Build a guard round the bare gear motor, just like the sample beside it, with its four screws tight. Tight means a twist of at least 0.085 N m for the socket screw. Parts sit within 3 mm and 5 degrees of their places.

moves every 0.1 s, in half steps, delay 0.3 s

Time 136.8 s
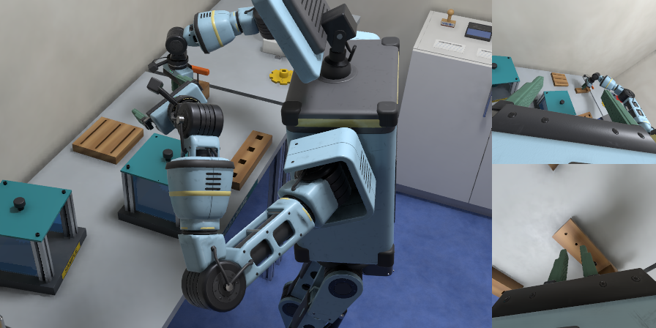C539 R452816730500600500431500572024e524736720 L456702559454529584574461554110e489746464

hold
hold
hold
R500506500
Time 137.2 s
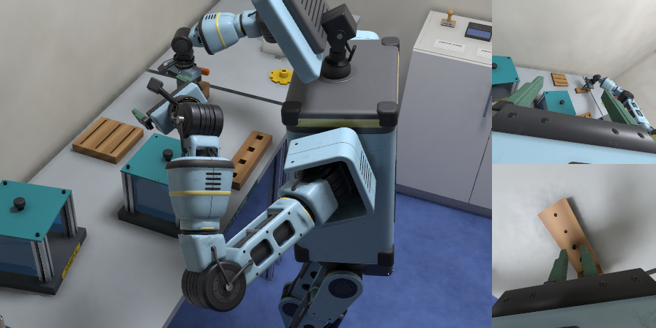C539 R454819736500600499420501561024e525738720 L456702559454529584574461554110e489746464

R500514500
R500522500
R500526500
R499524498e490506493
R499516498
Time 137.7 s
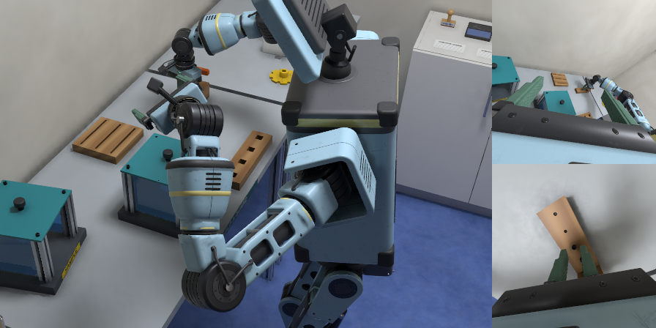C539 R454821736500600499421501561024e524740720 L456702559454529584574461554110e489746464

R498506501
hold
R500500500
R500498500500500500476
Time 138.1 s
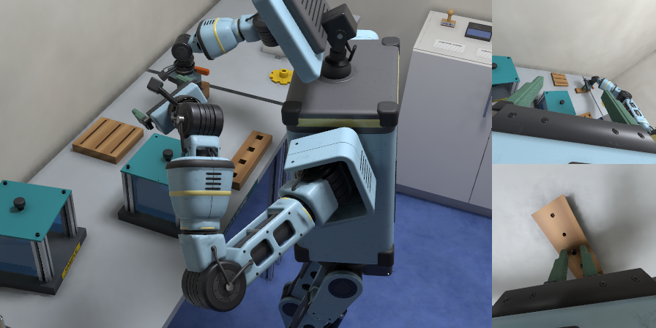C539 R454825736500600499421501561024e523741719 L456702559454529584574461554110e490746464

hold
R500500500
hold
hold
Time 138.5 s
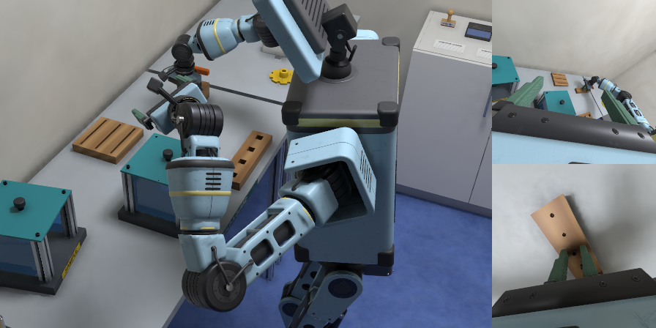C539 R454825736500600499421501561013e523741719 L456702559454529584574461554110e490746464

hold
R500488500
R500474497500498500500
R502456489500490500500
R506444474500480500500
R510442451500460500500
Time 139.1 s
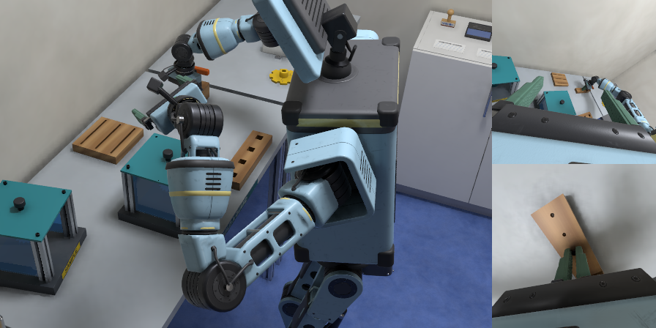C539 R454824736500600499421501561009e524739720 L456702559454529584574461554110e490746464

R514450429500440500500
R518460414499428498500e522472511
R519464406499420498500e515474507
R521468402499416498500e511480505
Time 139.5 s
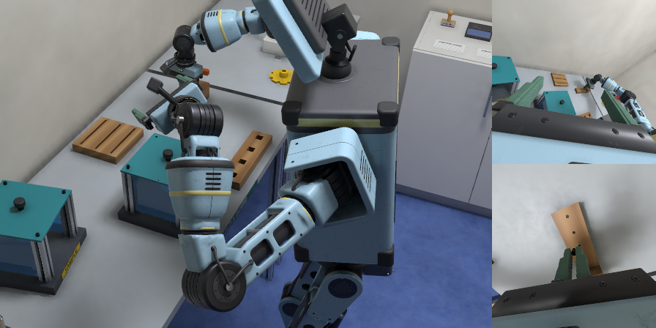C539 R456812728500600499409500541009e530733723 L456702559454529584575461554110e490746464

R521468402500416500500e507484503
R521468402500416500500e499484498
R520466400499418498500e491484494
R520468400499418498500e484484492
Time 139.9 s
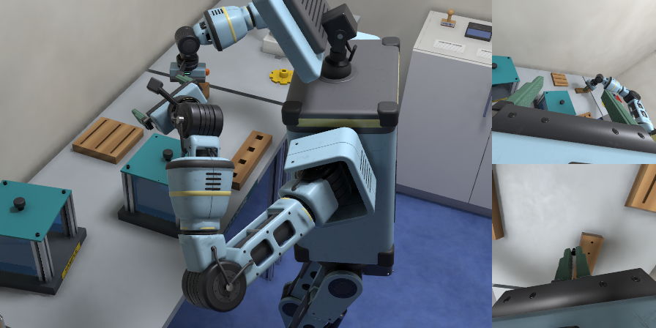C539 R460805708500600500402500482009e533728725 L456702559454529584574461554110e490746464

R520468400499416498500e479484488
R520468400500416500500e474484484
R521466402500418500500e470482482
R521470402499418498500e462482478
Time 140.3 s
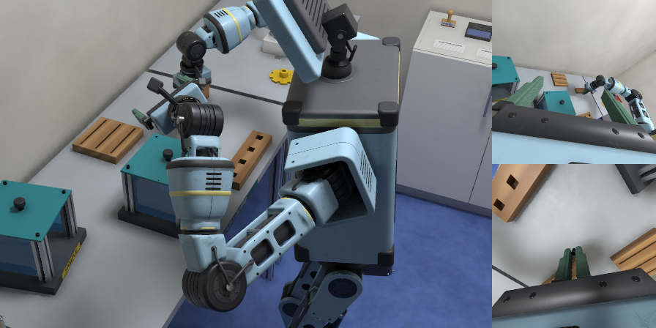C539 R465798687501600500431501428009e530725723 L456702559454529584574461554110e490746464

R520468400499416498500e459480473
R520466400499416498500e455482468
R520466403500418500500e453478462
R521468402500418500500e452478456
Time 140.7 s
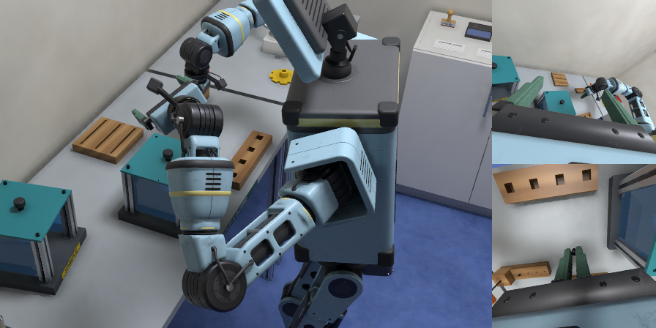C539 R470791665501600501487501401009e522721718 L456702559454529584574461554110e489746464

R520466403498418501500e451478451
R520476407499422498500e451484449
R517488417499430498500e453492450
R513500435497446500500
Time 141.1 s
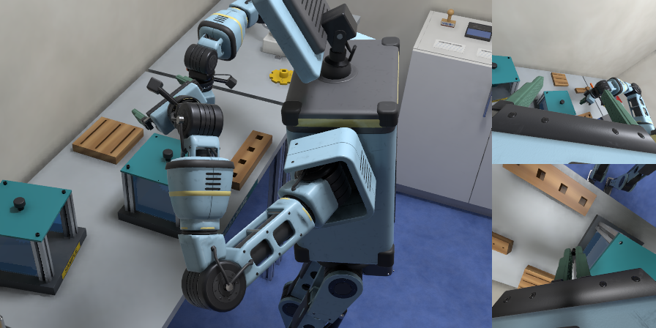C539 R475783644500600501547501412009e511716708 L456702559454529584575461554110e490746464

R510520459499464498500
R503524480500482500500
R501522494
R500514500
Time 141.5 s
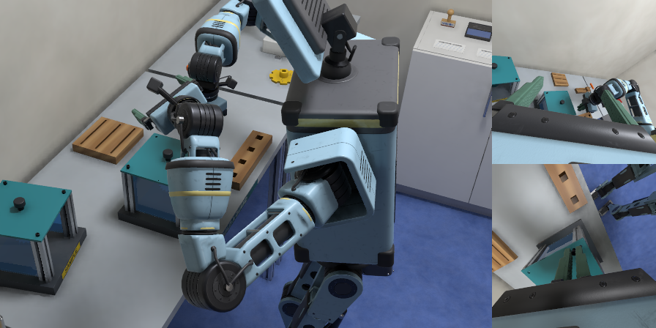C539 R478782628500600501582500443009e503716699 L456702559454529584574461554110e489746464

hold
hold
hold
R500502500
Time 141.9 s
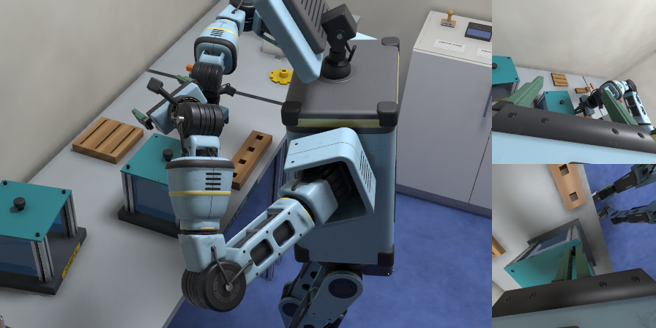C539 R479786627500600501585500447009e502718698 L456702559454529584574461554110e489746464

R500504500
R499506498
R499508498
R500510500
R500510500
R502510499
